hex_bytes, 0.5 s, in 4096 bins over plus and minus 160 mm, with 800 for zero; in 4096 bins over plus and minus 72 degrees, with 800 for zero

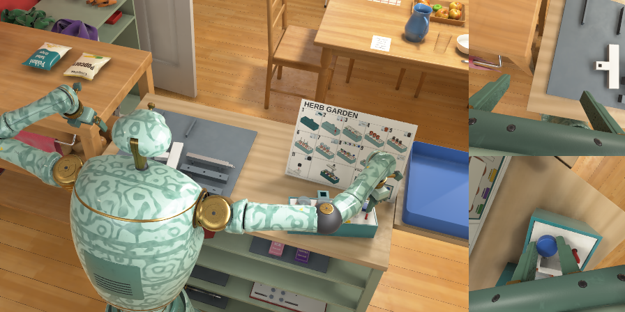R 478 1305 1045, -2 100 -1, 46 0 -89, 30. L -499 1164 1285, 14 90 41, 95 -1 -31, 110. Base. Camera 1391, 1 72 70, 100 -2 0

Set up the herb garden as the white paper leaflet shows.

7FE8027F87FA8008019EA800800800800800800000800800800
